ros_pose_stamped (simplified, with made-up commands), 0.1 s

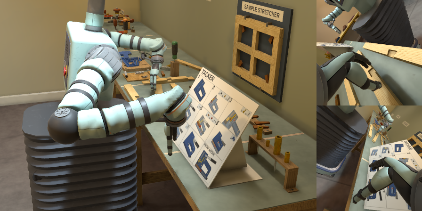R 221 -421 141, 0 0 -100, 34 94 0, 81, tips 13 -10 103, 18 89 104, 3 90 105. L 364 321 65, 1 0 -100, 34 94 1, 53, tips 13 -7 104, 18 -72 105, 4 -72 105. Base. Camera -97 -1421 693, 25 89 -37, 96 -27 0
right_pose: {position: {x: 0.2208, y: -0.4206, z: 0.1409}, orientation: {x: -0.175, y: -0.985, z: 0.002, w: 0.002}}
right_gripper: {position: 0.0806}
right_thumb: {thumb_x: 0.0126, thumb_y: -0.0104, thumb_z: 0.1033}
right_index: {index_x: 0.0178, index_y: 0.0890, index_z: 0.1043}
right_middle: {middle_x: 0.0034, middle_y: 0.0896, middle_z: 0.1053}
left_pose: {position: {x: 0.3639, y: 0.3212, z: 0.0654}, orientation: {x: 0.171, y: 0.985, z: 0.002, w: 0.004}}
left_gripper: {position: 0.0532}
left_thumb: {thumb_x: 0.0129, thumb_y: -0.0065, thumb_z: 0.1044}
left_index: {index_x: 0.0176, index_y: -0.0723, index_z: 0.1049}
left_middle: {middle_x: 0.0038, middle_y: -0.0723, middle_z: 0.1052}
base: {forward: 0.0000, left: 0.0000, turn_left: 0.000}

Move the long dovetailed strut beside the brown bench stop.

right_pose: {position: {x: 0.2209, y: -0.4207, z: 0.1409}, orientation: {x: -0.175, y: -0.985, z: 0.002, w: 0.002}}
right_thumb: {thumb_x: 0.0126, thumb_y: -0.0103, thumb_z: 0.1033}
left_pose: {position: {x: 0.3759, y: 0.3217, z: 0.0660}, orientation: {x: 0.093, y: 0.996, z: 0.002, w: 0.003}}
left_gripper: {position: 0.0528}
left_thumb: {thumb_x: 0.0129, thumb_y: -0.0068, thumb_z: 0.1044}
left_index: {index_x: 0.0177, index_y: -0.0721, index_z: 0.1049}
left_middle: {middle_x: 0.0038, middle_y: -0.0713, middle_z: 0.1052}
